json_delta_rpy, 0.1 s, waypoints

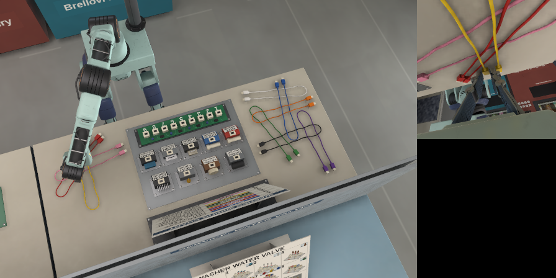R 343 -244 29, -64 4 -77, -6 -100 0, 21. Base. Camera 1037 26 1550, -33 15 -93, 34 94 3

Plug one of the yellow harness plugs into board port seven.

{"arm": {"position": {"x": 0.2, "y": 0.2, "z": -3.9}, "rotation": {"roll": 0.1, "pitch": -0.3, "yaw": -0.8}}, "base": {"forward": 0.9, "left": 0.0, "turn_left": 0.0}}
